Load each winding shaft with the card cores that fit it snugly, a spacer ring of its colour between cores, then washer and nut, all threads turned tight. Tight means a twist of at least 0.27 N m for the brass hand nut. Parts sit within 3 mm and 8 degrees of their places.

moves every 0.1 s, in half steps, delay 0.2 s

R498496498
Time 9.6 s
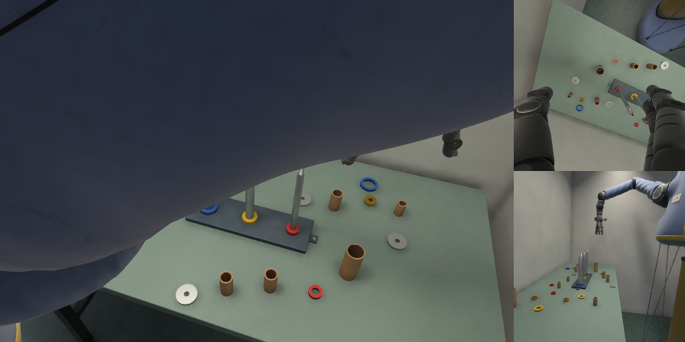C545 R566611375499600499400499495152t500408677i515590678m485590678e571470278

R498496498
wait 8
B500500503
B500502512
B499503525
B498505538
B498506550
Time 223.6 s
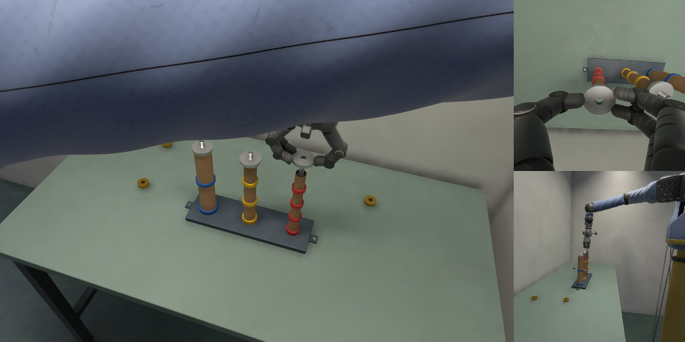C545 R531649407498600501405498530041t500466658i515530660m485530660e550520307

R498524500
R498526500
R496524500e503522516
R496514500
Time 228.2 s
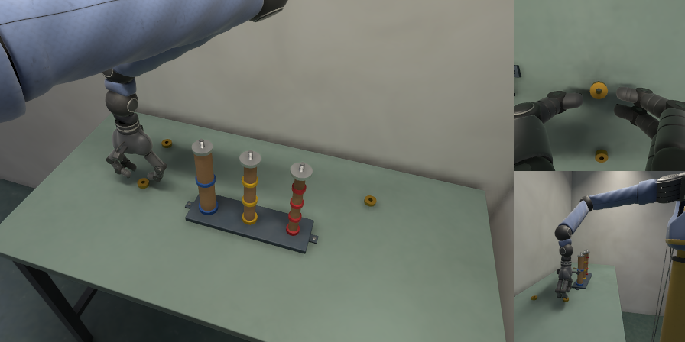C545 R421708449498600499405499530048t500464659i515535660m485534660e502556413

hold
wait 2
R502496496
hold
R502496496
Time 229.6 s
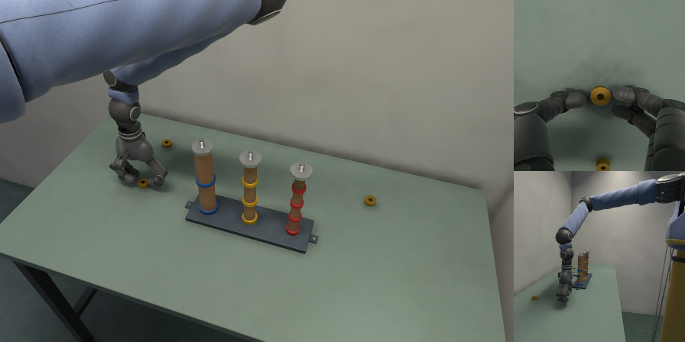C545 R421713448498600500405499531039t500468659i515530660m485530660e501558414

R502512496t500501499i500498499m500498499e488502509
Rt500503499i500497499m500497499e494500504
Rt500500501i500499500m500499500
Rt500500501
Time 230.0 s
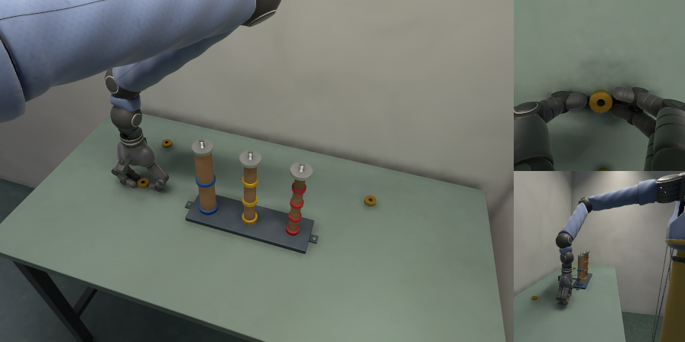C545 R421718448498600500405499531037t500470658i515529660m485529660e499559416

Rt500502501i500497501m500497501
Rt500504500i500496500m500495500
R498498498i500495500m500495500
Rt500504500i500495500m500495500
Rt500498500i500495500m500501500
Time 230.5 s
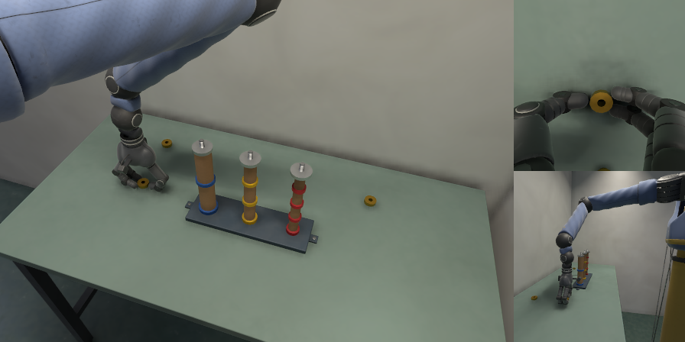C545 R421718448498600500405498531031t500472659i515526660m485526660e499559416

R500498498i500495500m500501500
Rt500500499i500500499m500498499
Rt500504499i500499499m500496499
Ri500500499
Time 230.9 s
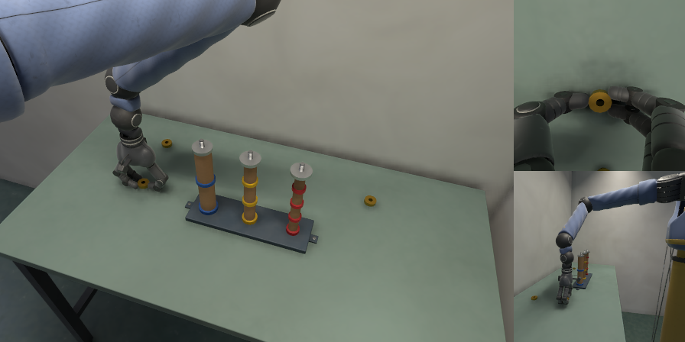C545 R421718448498600500405498531028t500472658i515521660m485524660e499559416

hold
R500494498i500498499m500497499
R502474496500496500500t500504499m500496499
R504450494500490500500i500497499
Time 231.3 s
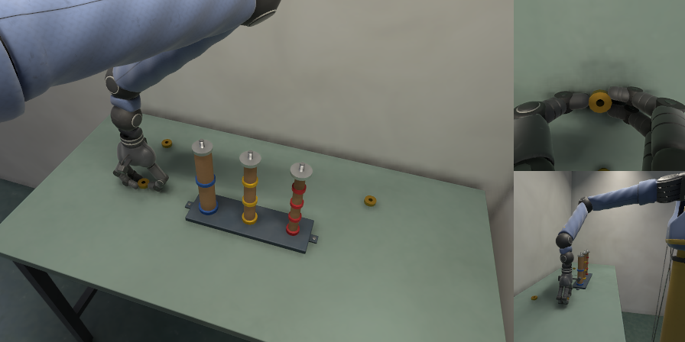C545 R421718448498600500405498531026t500474658i515522660m485523660e499559416

R512432491502480500500t500505498m500495498
R520426489500468500500i500496499
R523428487500462500500t500505498m500494498
R523436487500460500500t500506498i500496499
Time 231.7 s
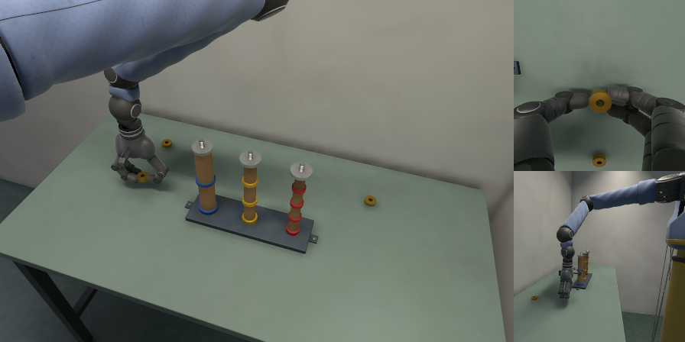C545 R423708447498600500402498520026t500474658i515522660m485523660e503555413

R524442489500460498500
R522444489500460498500
R521444487500462500500i500496498
R523444487500462500500m500494497
